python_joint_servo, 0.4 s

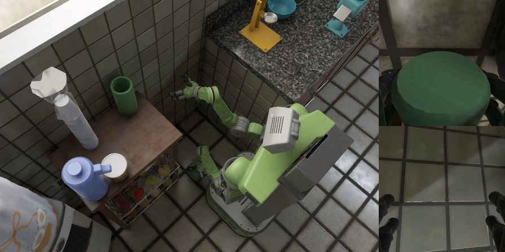R joints -27 15 59 74 132 107 64, 659 29 749, 85 16 -50, -19 98 0, 125, tips 18 -71 146, 18 70 146, -18 70 146, -18 -70 146. L joints -24 -12 28 52 17 -100 59, 336 148 114, -14 31 -94, -99 -4 13, 78, tips 18 47 146, 18 -47 146, -18 -51 147, -18 50 146. Torso joints 228. Camera -22 650 2163, 29 -32 -90, -69 -72 3
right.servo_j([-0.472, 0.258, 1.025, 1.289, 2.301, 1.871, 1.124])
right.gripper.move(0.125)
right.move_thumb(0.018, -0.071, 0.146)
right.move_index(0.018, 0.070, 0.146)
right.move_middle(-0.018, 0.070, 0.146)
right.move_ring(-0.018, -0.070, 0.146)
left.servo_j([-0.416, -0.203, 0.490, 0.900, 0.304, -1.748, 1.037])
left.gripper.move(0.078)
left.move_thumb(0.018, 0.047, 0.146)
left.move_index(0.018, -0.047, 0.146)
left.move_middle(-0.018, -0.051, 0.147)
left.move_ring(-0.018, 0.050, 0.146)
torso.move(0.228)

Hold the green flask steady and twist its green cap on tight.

right.move_thumb(0.018, -0.070, 0.146)
right.move_index(0.018, 0.071, 0.146)
right.move_middle(-0.018, 0.071, 0.146)
right.move_ring(-0.018, -0.071, 0.146)
left.servo_j([-0.461, -0.304, 0.670, 0.992, 0.441, -2.004, 1.166])
left.gripper.move(0.063)
left.move_thumb(0.018, 0.018, 0.142)
left.move_index(0.018, 0.001, 0.133)
left.move_middle(-0.018, -0.002, 0.136)
left.move_ring(-0.018, 0.002, 0.135)
